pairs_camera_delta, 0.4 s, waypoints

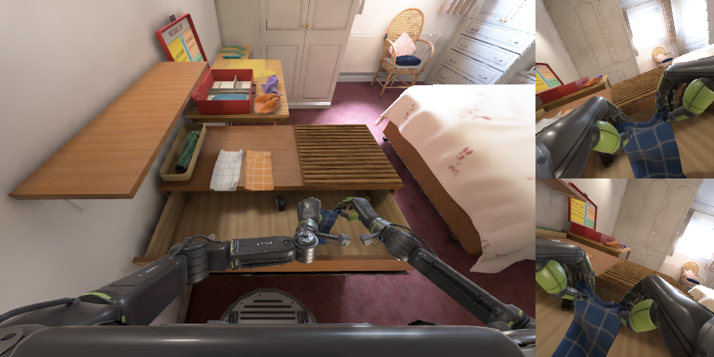R 273 120 674, -39 22 90, -1 -97 23, 0, tips 15 40 123, 21 55 125, 4 56 125, -13 55 121, -28 52 109. L 186 122 675, 37 21 90, 0 97 -23, 0, tips 16 -43 122, 22 -57 125, 4 -57 124, -12 -52 122, -27 -54 109. Base. Head 0 50. Camera 1307, 0 -64 -77

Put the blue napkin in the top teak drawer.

R: position x=+1 y=-40 z=+77 rotation rx=-1.6 ry=+0.5 rz=-0.2 grip=+1 thumb thumb_x=+0 thumb_y=+6 thumb_z=-2 index index_x=+0 index_y=-5 index_z=-2 middle middle_x=+0 middle_y=-2 middle_z=-1 ring ring_x=+0 ring_y=+0 ring_z=+0 little little_x=+0 little_y=+0 little_z=+0 | L: position x=+0 y=-40 z=+76 rotation rx=-1.4 ry=+0.3 rz=-0.2 thumb thumb_x=+2 thumb_y=-15 thumb_z=-6 index index_x=-1 index_y=+10 index_z=-4 middle middle_x=+0 middle_y=+5 middle_z=-2 ring ring_x=+0 ring_y=+0 ring_z=+0 little little_x=+0 little_y=+0 little_z=+0 | head pan=-0.1 tilt=+0.0
